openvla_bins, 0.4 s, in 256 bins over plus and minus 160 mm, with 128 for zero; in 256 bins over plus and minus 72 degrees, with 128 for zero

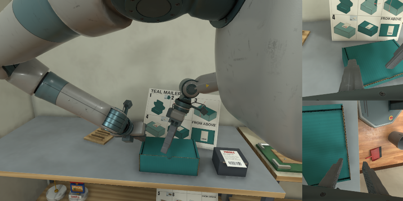R 61 191 763, -33 93 18, -28 9 -96, 55. L -39 167 824, 33 40 86, 94 -8 -32, 0. Base. Camera 561, 3 -95 -32

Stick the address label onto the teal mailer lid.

146 114 108 98 147 177 103 156 119 134 98 103 105 0 128 128 128
